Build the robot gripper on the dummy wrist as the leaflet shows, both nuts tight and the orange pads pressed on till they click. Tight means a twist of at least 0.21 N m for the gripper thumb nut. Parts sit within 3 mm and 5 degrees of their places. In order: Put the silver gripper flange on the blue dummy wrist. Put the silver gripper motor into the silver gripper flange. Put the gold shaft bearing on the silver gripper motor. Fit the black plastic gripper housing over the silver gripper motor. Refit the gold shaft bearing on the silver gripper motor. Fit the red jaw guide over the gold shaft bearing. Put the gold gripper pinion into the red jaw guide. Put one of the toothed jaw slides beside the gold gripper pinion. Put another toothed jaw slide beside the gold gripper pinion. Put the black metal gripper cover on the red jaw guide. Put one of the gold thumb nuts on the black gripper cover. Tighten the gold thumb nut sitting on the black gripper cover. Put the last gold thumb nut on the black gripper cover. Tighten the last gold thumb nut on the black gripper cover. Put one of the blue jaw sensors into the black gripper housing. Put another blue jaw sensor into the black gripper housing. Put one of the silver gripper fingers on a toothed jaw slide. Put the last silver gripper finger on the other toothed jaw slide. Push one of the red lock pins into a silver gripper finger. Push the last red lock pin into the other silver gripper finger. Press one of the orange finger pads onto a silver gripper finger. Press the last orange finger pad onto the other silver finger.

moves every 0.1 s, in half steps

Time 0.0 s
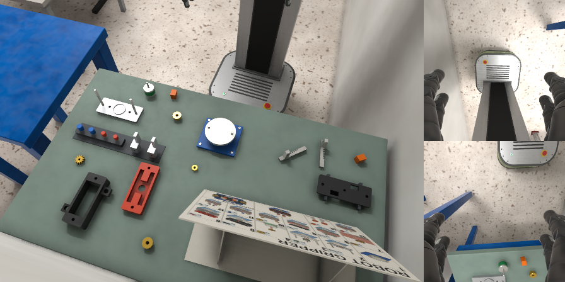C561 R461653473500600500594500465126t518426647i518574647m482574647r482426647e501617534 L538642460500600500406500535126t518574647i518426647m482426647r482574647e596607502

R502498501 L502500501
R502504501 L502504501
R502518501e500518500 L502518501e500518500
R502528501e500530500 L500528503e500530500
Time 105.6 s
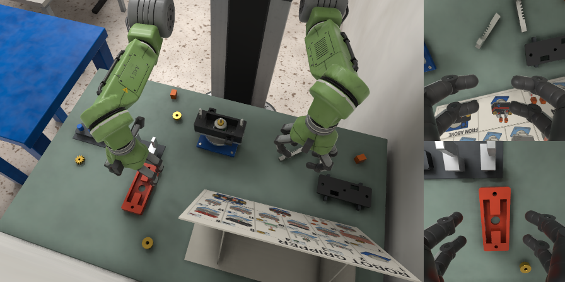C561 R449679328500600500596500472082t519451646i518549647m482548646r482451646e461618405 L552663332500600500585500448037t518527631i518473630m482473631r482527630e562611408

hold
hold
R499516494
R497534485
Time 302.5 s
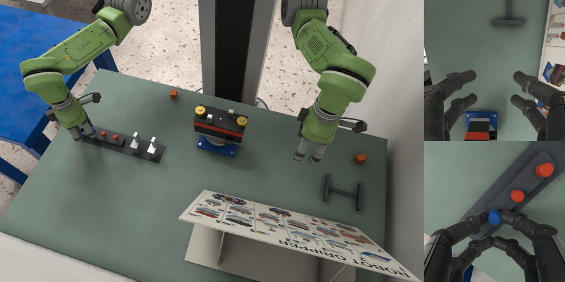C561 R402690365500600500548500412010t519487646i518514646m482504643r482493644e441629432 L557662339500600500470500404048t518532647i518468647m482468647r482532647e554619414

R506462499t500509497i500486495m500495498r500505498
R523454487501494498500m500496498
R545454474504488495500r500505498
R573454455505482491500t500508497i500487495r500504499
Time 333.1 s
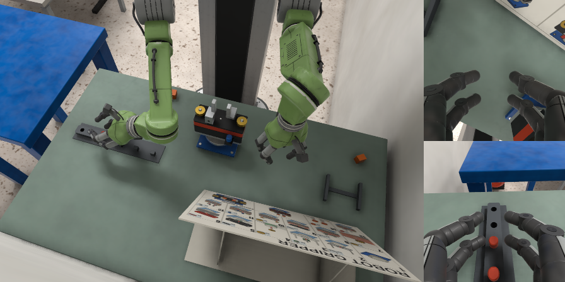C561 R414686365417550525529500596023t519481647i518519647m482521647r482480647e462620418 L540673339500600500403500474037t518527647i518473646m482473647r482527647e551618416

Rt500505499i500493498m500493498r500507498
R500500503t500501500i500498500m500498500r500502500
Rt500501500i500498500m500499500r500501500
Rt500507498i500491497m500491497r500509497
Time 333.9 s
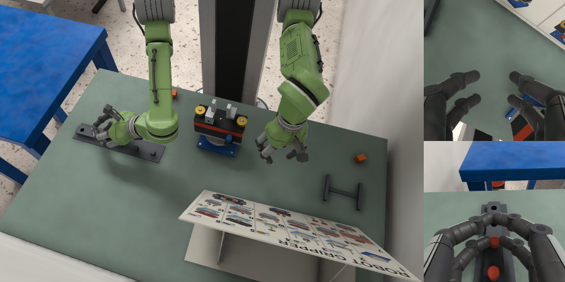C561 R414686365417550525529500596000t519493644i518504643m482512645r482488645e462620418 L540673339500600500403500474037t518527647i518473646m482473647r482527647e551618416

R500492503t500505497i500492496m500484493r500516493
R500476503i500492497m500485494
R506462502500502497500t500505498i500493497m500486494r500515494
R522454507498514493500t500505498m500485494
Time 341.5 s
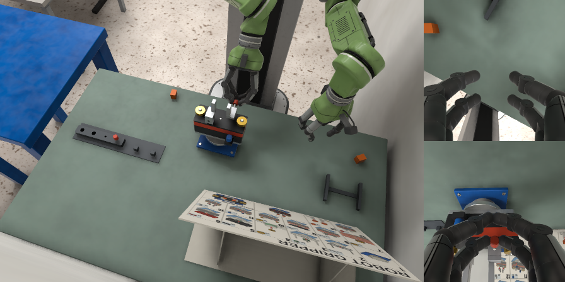C561 R516671381484583447596500471000t519493644i518505643m482512645r482488646e487629480 L570672356500600500404500473037t518527647i518473646m482473647r482527647e580616433

R497498490
R496500492
R496500492
R496498492
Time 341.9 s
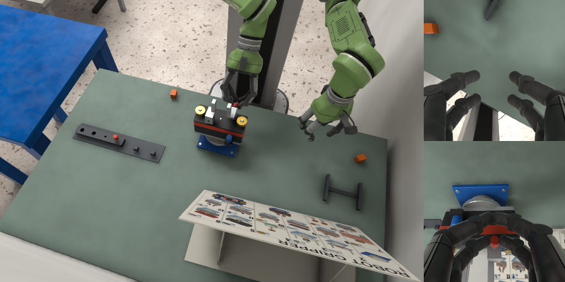C561 R515671379484583447596500471000t519493644i518505643m482512645r482488646e488629479 L570672356500600500404500473037t518527647i518473646m482473647r482527647e580616433

R496498492
R496498492
R496500492
R496500492
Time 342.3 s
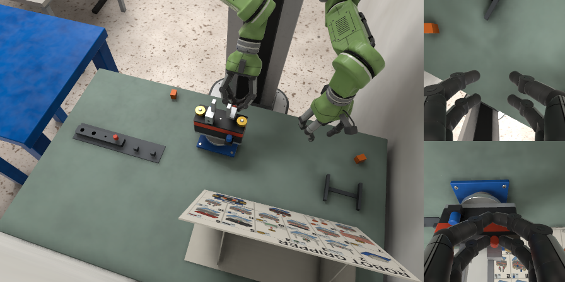C561 R514671376484583447596500471000t519493644i518505643m482512645r482488646e488629477 L570672356500600500404500473037t518527647i518473646m482473647r482527647e580616433

R498498493
R500498503
R500500503
hold
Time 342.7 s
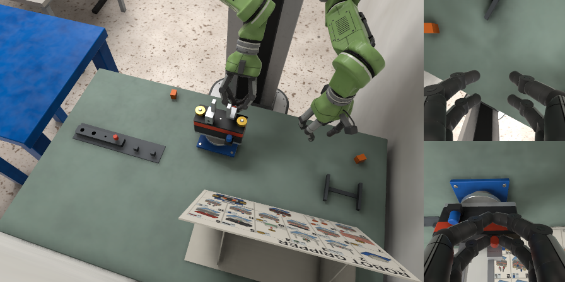C561 R514671376484583447596500471000t519493644i518505643m482512645r482488646e489629477 L570672356500600500404500473037t518527647i518473646m482473647r482527647e580616433

hold
hold
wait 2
Rt500503498i500496498m500489495r500512495
Rt500496500i500504501m500496498r500504498
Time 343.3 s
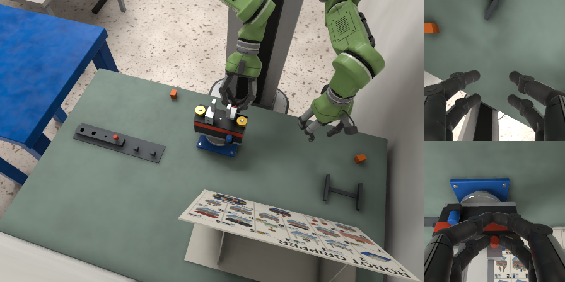C561 R514671376484583447596500471000t519492644i518505643m482512645r482488646e489629477 L570672356500600500404500473037t518527647i518473646m482473647r482527647e580616433

Rt500490502i500512503m500504500r500496500
Rt500489503i500514504m500506501r500494501
Ri500511503m500507501r500493501
Rm500505501r500495501
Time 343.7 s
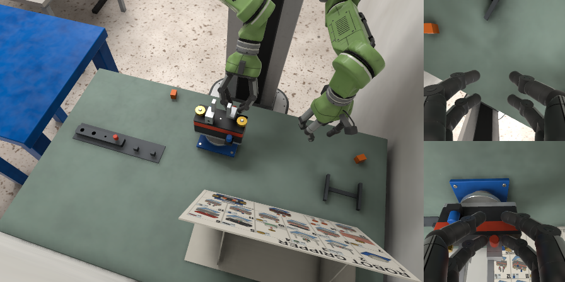C561 R514671376484583447596500471020t519481647i518518646m482518646r482482646e489629477 L570673356500600500404500473037t518527647i518473646m482473647r482527647e580616433

Rm500502501r500498500
hold
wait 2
R501498506506500499500
R504496511512500497500
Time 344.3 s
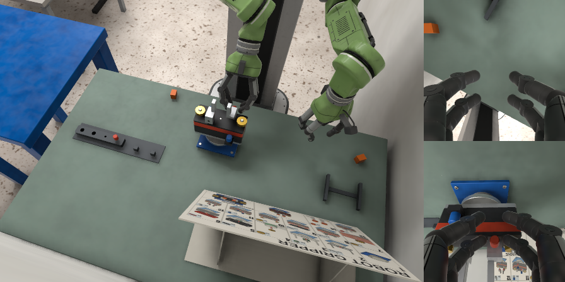C561 R514671377484585450596500471022t519481647i518519647m482519647r482481646e489629477 L570672356500600500404500473037t518527647i518473646m482473647r482527647e580616433

R506494515514502495500
R505492516515502494500t500501500i500499500m500499500
R503494515514502495500t500506500i500495500m500494500r500504500
R503496512508502499500
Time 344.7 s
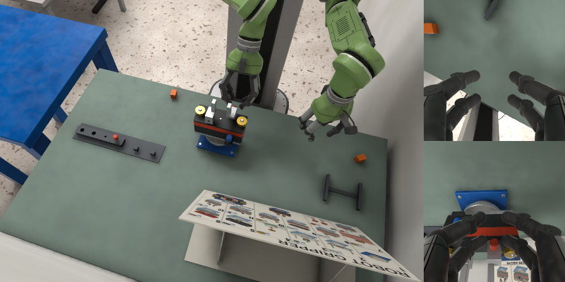C561 R515670380487590458595500470016t519484647i518516647m482517647r482482646e490627474 L570672356500600500404500473037t518527647i518473646m482473647r482527647e580616433

R501500508504500498500t500506500i500495500m500494500r500504500
Rt500506500i500495500m500494500r500504500
R500498503500500500500t500506500i500495500m500494500r500504500
R500498503t500506500i500495500m500494500r500504500
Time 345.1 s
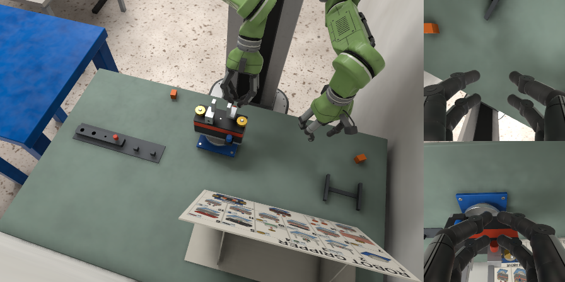C561 R516670381487591459595500470003t519491647i518511647m482510647r482487646e490627474 L570672356500600500404500473037t518527647i518473646m482473647r482527647e580616433

Rt500506500i500495500m500494500r500505500
Rt500504500i500495500m500495500r500505500
Ri500495500
Rr500505500
Rr500505500
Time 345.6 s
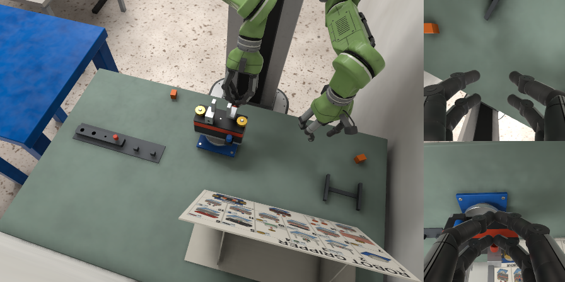C561 R516670381487591459595500470000t519494648i518508648m482505647r482491647e490627474 L570673356500600500404500473037t518527647i518473646m482473647r482527647e580616433

Rt500504498i500494497m500494497r500504498
R498498499t500507497i500490496m500491496r500507497
R497498498t500509495i500486493m500487493r500510494
R497498498t500514493i500480490m500481490r500517491
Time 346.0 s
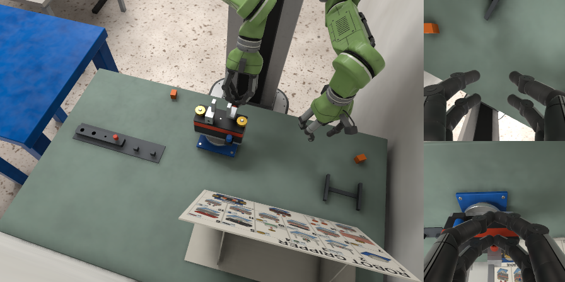C561 R515670380487591459595500470000t519495647i518507647m482504647r482493647e490627474 L570672356500600500404500473037t518527647i518473646m482473647r482527647e580616433

R498498496i500480489m500481490r500518491
R498498496t500516491i500476486m500478487r500521488
R498498496t500515492i500477487m500479488r500520489
R497498498t500516492i500477487m500478488r500521489
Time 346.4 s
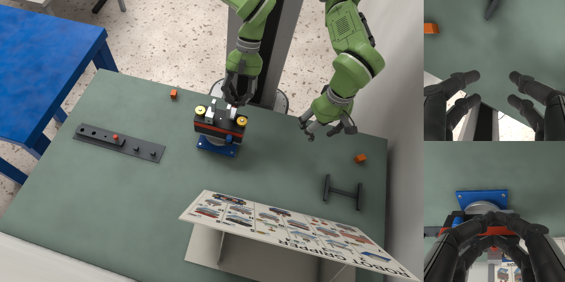C561 R515670379487591460595500470000t519496647i518506647m482504646r482493646e491627473 L570672356500600500404500473037t518527647i518473646m482473647r482527647e580616433

R498498499500500500500t500516491i500476486m500478487r500522488
R498498499
hold
hold
